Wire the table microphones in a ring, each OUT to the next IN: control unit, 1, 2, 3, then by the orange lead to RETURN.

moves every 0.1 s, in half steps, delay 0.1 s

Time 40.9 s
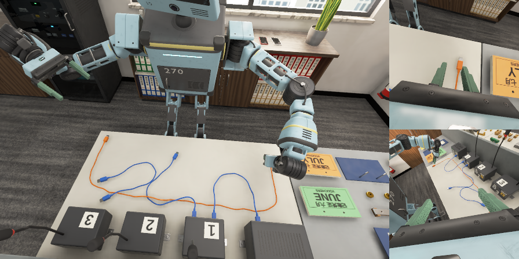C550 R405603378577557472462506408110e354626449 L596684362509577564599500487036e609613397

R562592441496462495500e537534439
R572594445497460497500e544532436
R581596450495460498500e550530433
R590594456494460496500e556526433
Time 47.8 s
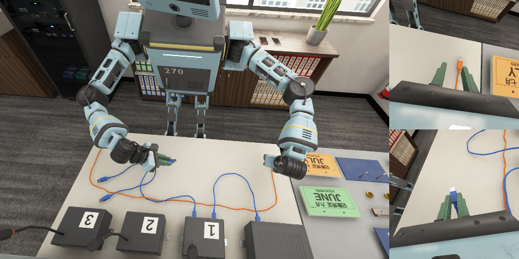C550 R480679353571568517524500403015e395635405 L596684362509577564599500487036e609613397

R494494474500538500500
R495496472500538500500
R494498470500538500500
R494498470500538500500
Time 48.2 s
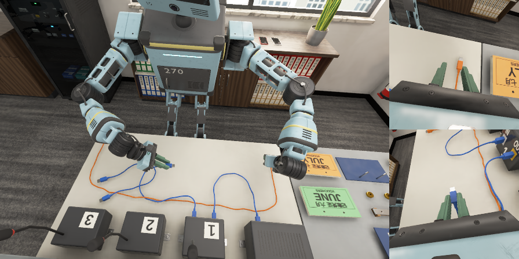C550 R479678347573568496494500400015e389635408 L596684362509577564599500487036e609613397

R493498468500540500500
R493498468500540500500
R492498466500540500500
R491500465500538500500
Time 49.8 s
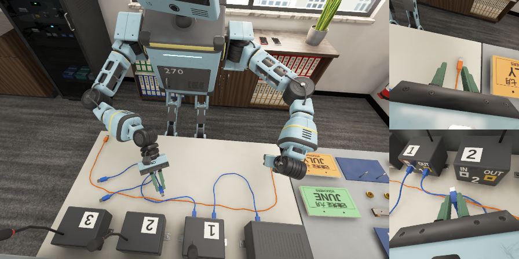C550 R473679320525568431406500467015e399641405 L596684362509577564599500487036e609613397

R495524467500538500500
R496524471500538500500e556504483
R498522479500534500500e547490478
R499516483498528501500e539482479
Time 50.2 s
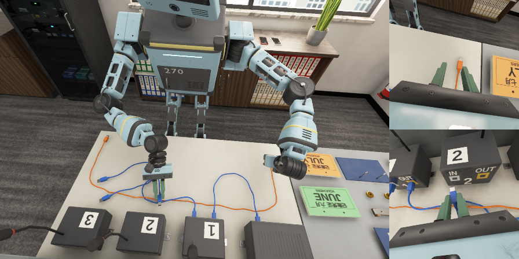C550 R472684314504568427400501495015e411644402 L596684362509577564599500487036e609613397

R499510492
R499502498500504500500
R498502501
hold
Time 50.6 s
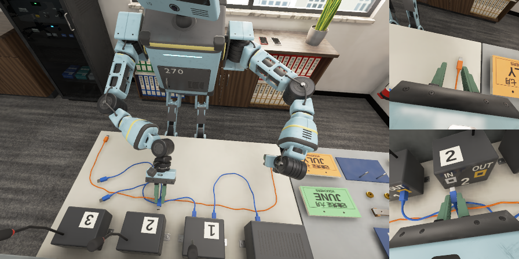C550 R472686311494568427400500508015e416642400 L596684362509577564599500487036e609613397

hold
hold
hold
R501500487e509486490
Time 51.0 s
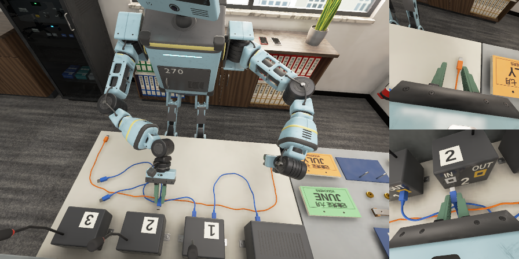C550 R472686311494568427400500508015e416641400 L596684362509577564599500487036e609613397

R501500471501502502500e516472482
R500498470e519472483
R499500477e514480487
R498498475e513482490
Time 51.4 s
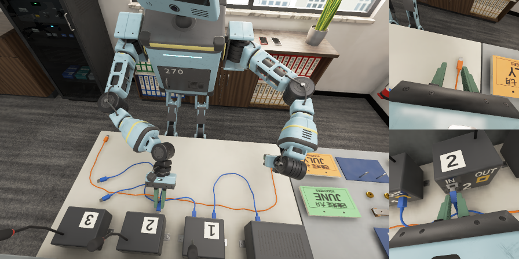C550 R472686306493568427400500509015e419637397 L596684362509577564599500487036e609613397

R497500473e518482490
R498500468e521476489
R496498465e521474489
R496498471497500499500e516484491
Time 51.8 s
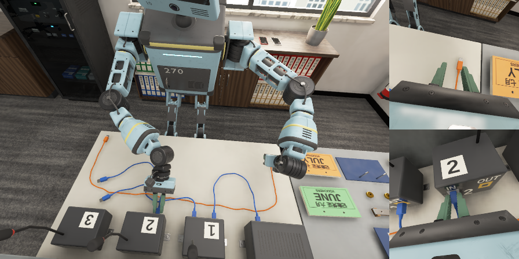C550 R472686302493569428400499509015e422633395 L596683362509577563599500487036e609613397

hold
R498498479
R499498487
R500498494
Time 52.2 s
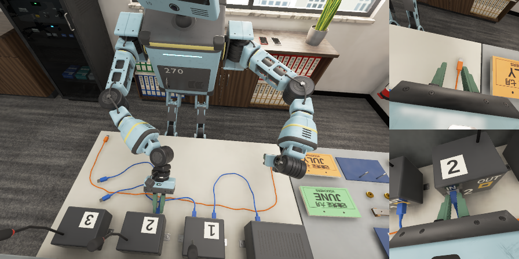C550 R472686302493570429400500509015e422631394 L596683362509577564599500487036e609613397

R500498500
hold
hold
hold
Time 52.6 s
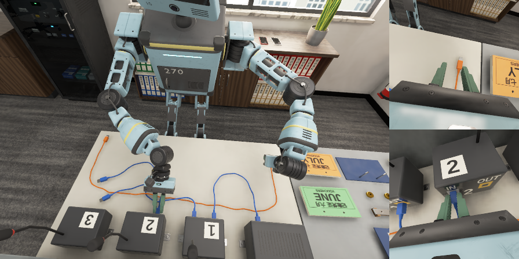C550 R472686302494569428400500509015e421632394 L596684362509577564599500487036e609613397

hold
hold
R500498500498500501521
hold
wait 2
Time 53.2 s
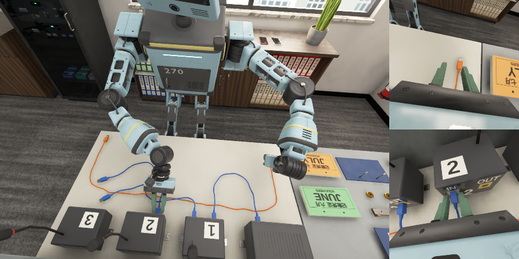C550 R472686302494568427400500509030e421632394 L596684362509577564599500487036e609613397

hold
hold
R501490508500502500500
R501472523500506500500
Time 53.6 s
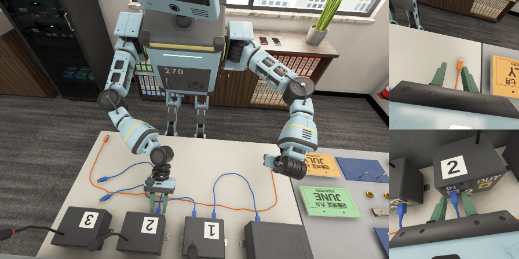C550 R472686302493568427400500509036e421632394 L596684362509577564599500487036e609613397

R491456536500514500500e472476496
R471452545500526500500e467464494
R459462541500534500500e476472495
R457482531502536499500e492484497
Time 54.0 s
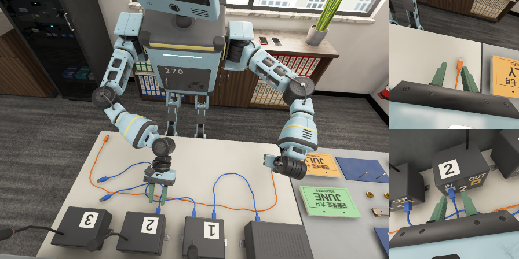C550 R469678309486568428402500519036e416627394 L596684362509577564599500487036e609613397

R448500522502538499500e497484497
R431508516502538499500e487488499
R418516517502536499500e476500506
R415516519502536499500e473508509
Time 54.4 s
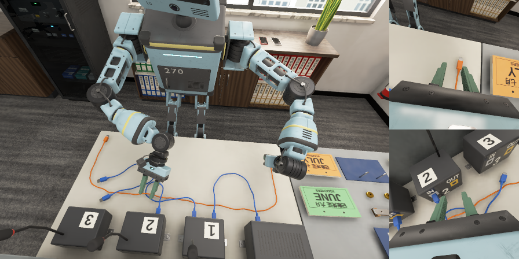C550 R458677315467569435411500545036e413624393 L596684362509577564599500487036e609613397

R415514521500536500500e473508509
R415518521501536502500e474496506
R415514519500536500500e476488504
R413512520502538499500e476494506
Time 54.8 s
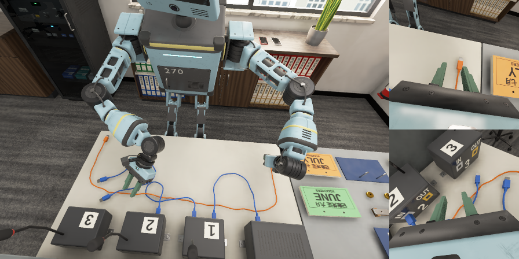C550 R439680319451569446426500567036e407625395 L596684362509577564599500487036e609613397

R421516518502534499500
R436514514500528500500
R459508511500518500500
hold
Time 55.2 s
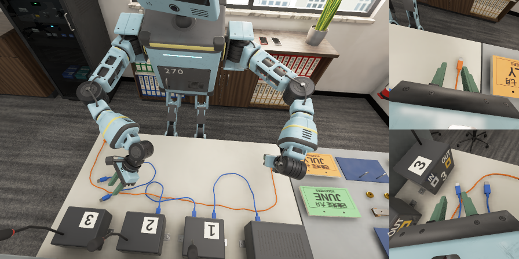C550 R422683323440569460445500583036e402625397 L596684362509577564599500487036e609613397

R496500500
hold
hold
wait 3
R491518493500502500491
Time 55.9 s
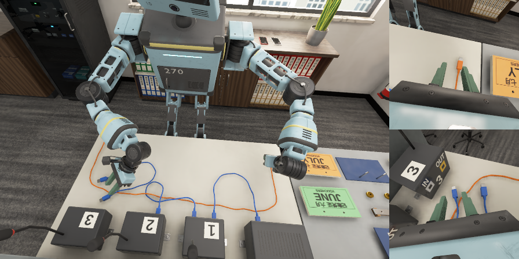C550 R420684323439569462447500585036e402625397 L596684362509577564599500487036e609613397

R483536485
R481542486500502500500
R482534488500502500500
R485528489
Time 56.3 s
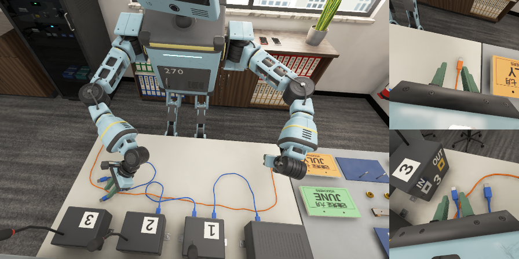C550 R417690321438569463449500586027e404628397 L596684362509577564599500487036e609613397

R487526490
R491516495
hold
hold
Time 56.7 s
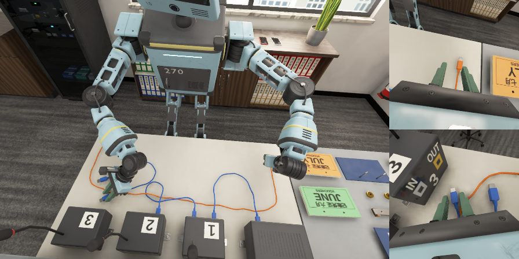C550 R414695319438569464449500586027e405630397 L596684362509577564599500487036e609613397

hold
R500500500500500500473
hold
hold
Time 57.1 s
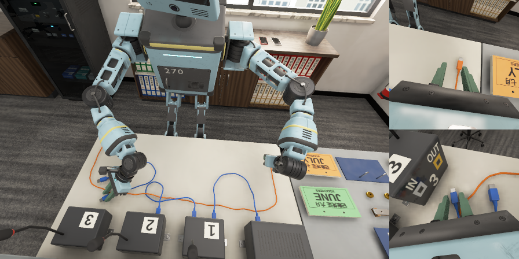C550 R414695319438569463449500586017e405630398 L596684362509577564599500487036e609613397

hold
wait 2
R506482500500494500500
R513462501500488500500
R526446500500480500500
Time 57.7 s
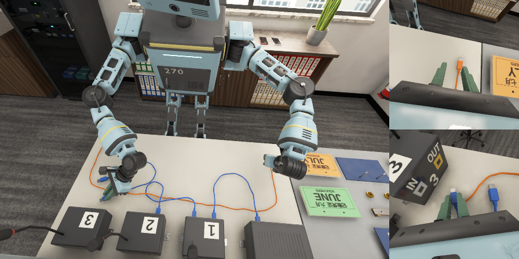C550 R415693319439569462448500585015e404630398 L596684362509577564599500487036e609613397

R542442502500470500500
R555444501500464500500
R561454500500464500500
R561468500500464500500
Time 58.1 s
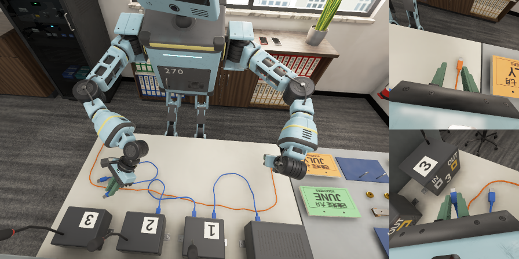C550 R423681320448569450431500573015e398623398 L596684362509577564599500487036e609613397

R561478500500464500500e493480499
R565488501500464500500
R572494500500464500500
R569502499500462500500
